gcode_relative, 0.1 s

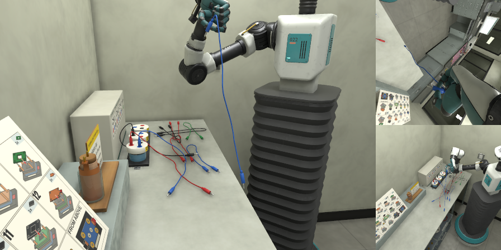R 459 -182 523, 89 20 -40, -37 84 -40, 1, tips 17 34 107, 19 54 109, 6 46 62, -10 43 56, -22 42 51. Base. Camera 1220 238 512, -79 -52 -33, -55 84 0

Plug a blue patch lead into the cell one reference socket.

G91 G1 X0.0 Y0.0 Z0.0 A0.0 B0.0 C0.0 S0.0
